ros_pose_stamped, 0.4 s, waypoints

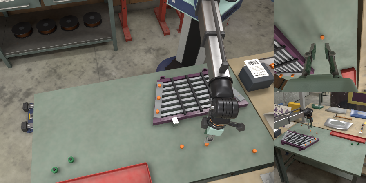R 685 557 71, 0 -1 -100, 81 59 0, 28. Base. Camera 1166 628 965, -40 -40 -82, -70 71 -1
pose: {position: {x: 0.6851, y: 0.5573, z: 0.0711}, orientation: {x: 0.451, y: 0.893, z: -0.002, w: 0.001}}
gripper: {position: 0.0278}
base: {forward: 0.0000, left: 0.0000, turn_left: 0.000}

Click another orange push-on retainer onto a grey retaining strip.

pose: {position: {x: 0.6850, y: 0.5712, z: 0.0180}, orientation: {x: 0.451, y: 0.893, z: 0.000, w: 0.000}}
base: {forward: 0.0000, left: 0.0001, turn_left: 0.000}
